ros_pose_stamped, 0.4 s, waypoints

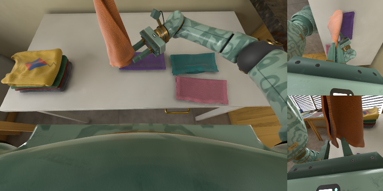R 449 43 949, -53 82 -23, 84 54 -1, 34. L 452 96 1180, 0 -14 -99, 95 -31 4, 3. Base. Head 0 69. Camera 145 0 1292, 36 0 -93, 0 -100 0
right_pose: {position: {x: 0.4493, y: 0.0430, z: 0.9485}, orientation: {x: -0.377, y: -0.687, z: -0.295, w: 0.546}}
right_gripper: {position: 0.0336}
left_pose: {position: {x: 0.4520, y: 0.0957, z: 1.1800}, orientation: {x: 0.808, y: 0.585, z: -0.039, w: 0.056}}
left_gripper: {position: 0.0028}
base: {forward: 0.0000, left: 0.0000, turn_left: 0.000}
head: {pan: 0.002, tilt: 1.200}

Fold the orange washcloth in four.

right_pose: {position: {x: 0.4498, y: 0.0431, z: 0.9490}, orientation: {x: -0.377, y: -0.687, z: -0.295, w: 0.546}}
right_gripper: {position: 0.0000}
left_pose: {position: {x: 0.4520, y: 0.0957, z: 1.1801}, orientation: {x: 0.809, y: 0.584, z: -0.039, w: 0.056}}
left_gripper: {position: 0.0003}
